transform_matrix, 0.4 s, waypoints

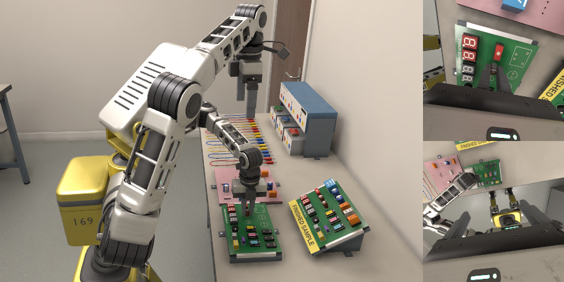R 337 52 476, 0 0 -100, 0 -100 0, 110. L 394 169 37, 0 0 -100, 100 -4 0, 14. Base. Camera 149 -753 793, 11 88 -46, 99 -12 1
right matrix: 1.000 0.000 0.001 0.337 0.000 -1.000 0.001 0.052 0.001 -0.001 -1.000 0.476; gripper: 0.110
left matrix: 0.042 0.999 0.004 0.394 0.999 -0.042 0.001 0.169 0.002 0.004 -1.000 0.037; gripper: 0.014
base: 0.000 0.000 0.000

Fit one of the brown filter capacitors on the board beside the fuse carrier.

right matrix: 1.000 0.000 0.000 0.337 0.000 -1.000 0.001 0.052 0.000 -0.001 -1.000 0.476
left matrix: 0.042 0.999 0.001 0.393 0.999 -0.042 0.002 0.170 0.002 0.001 -1.000 0.038; gripper: 0.029
